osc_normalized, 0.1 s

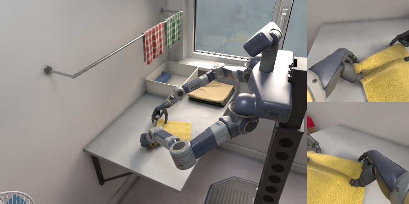R 613 -50 782, -9 52 -85, 98 18 0, 48, tips 15 4 124, 15 90 126, 6 44 74, -10 40 66, -21 39 59. L 577 140 783, -9 -55 -83, -98 -11 17, 21, tips 15 -22 124, 15 -72 125, 6 -43 68, -10 -41 61, -21 -40 55. Base. Camera 30 1098 1808, 39 -73 -56, -90 -43 -7

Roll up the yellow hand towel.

[0.000, 0.000, 0.000, 0.000, 0.000, 0.000, 0.07, -0.001, -0.012, 0.000, -0.006, 0.018, 0.000, 0.000, 0.000, 0.000, 0.000, 0.000, 0.000, 0.000, 0.000, 0.000, 0.004, 0.002, 0.004, 0.000, 0.000, 0.000, 0.42, 0.000, 0.008, 0.000, 0.000, -0.009, 0.000, 0.000, 0.000, 0.013, 0.000, 0.000, 0.000, 0.000, 0.000, 0.000, 0.000, 0.000, 0.000]
